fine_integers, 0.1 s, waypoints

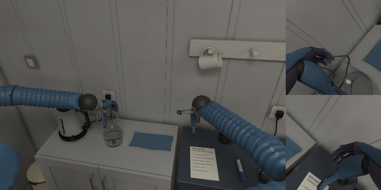R 781 -459 188, 1 0 -100, 100 2 1, 70, tips 15 -1 143, 23 84 143, 6 84 142, -11 85 137. L 766 4 190, 17 -4 -98, -97 18 -18, 116, tips 15 24 140, 23 -106 142, 6 -107 142, -11 -107 137. Camera -113 -409 949, 82 20 -54, 22 -98 -3
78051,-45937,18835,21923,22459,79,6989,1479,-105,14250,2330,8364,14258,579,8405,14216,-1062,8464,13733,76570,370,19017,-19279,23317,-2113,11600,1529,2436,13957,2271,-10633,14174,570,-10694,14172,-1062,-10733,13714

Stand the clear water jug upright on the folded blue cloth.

78092,-45893,18816,21962,22502,95,7002,1472,-181,14210,2327,8383,14260,575,8410,14211,-1069,8387,13764,76565,389,19023,-19368,23301,-1906,9296,1529,1336,14057,2272,-9356,14176,575,-9334,14171,-1061,-9372,13713
